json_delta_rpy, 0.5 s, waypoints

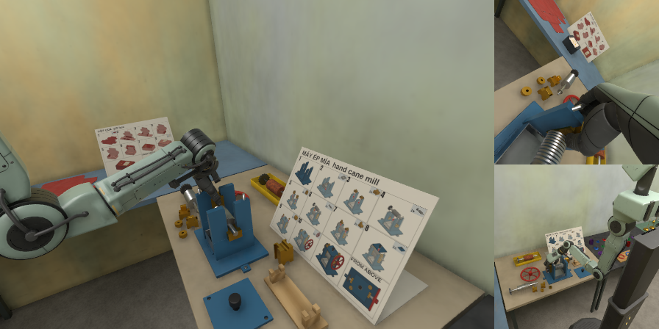R 531 178 148, 32 -2 -95, 11 99 2, 31, tips 20 30 148, 31 80 150, 9 80 150, -13 52 67. Base. Camera 261 -510 553, 47 79 -38, 83 -54 -10

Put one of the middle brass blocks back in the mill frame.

{"arm": {"position": {"x": -0.5, "y": -0.1, "z": -1.0}, "rotation": {"roll": 0.0, "pitch": -0.1, "yaw": 0.0}, "grip": 0.29, "thumb": {"thumb_x": -0.1, "thumb_y": -1.2, "thumb_z": 0.0}, "index": {"index_x": 0.0, "index_y": 0.5, "index_z": 0.6}, "middle": {"middle_x": -0.2, "middle_y": 1.1, "middle_z": 0.0}, "ring": {"ring_x": 0.0, "ring_y": 0.1, "ring_z": 0.0}}, "base": {"forward": -0.1, "left": 0.0, "turn_left": 0.0}}
